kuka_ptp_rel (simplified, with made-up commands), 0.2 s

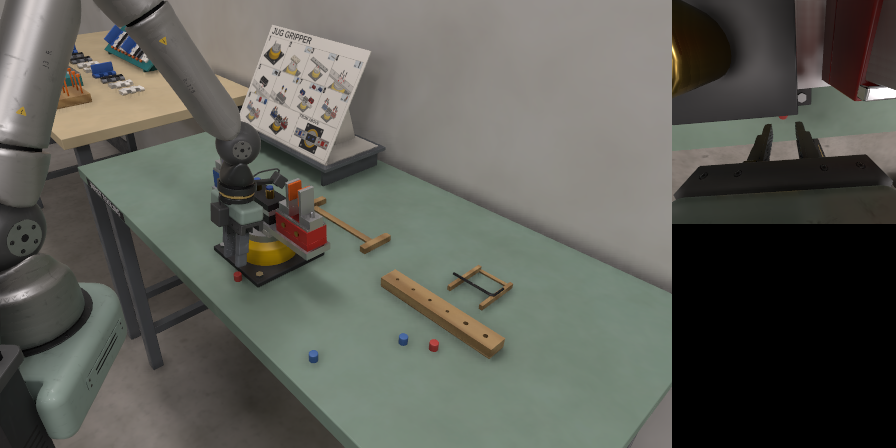R joints 23 27 -29 131 22 35 -20, 268 -258 860, -10 11 -99, -75 -66 1, 32. Torso joints 511. Base. Camera -528 -466 1433, 85 2 -53, 2 -100 0

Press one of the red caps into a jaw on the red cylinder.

PTP_REL {A1 1.99, A2 1.77, A3 1.83, A4 0.22, A5 1.98, A6 -2.01, A7 -2.44}
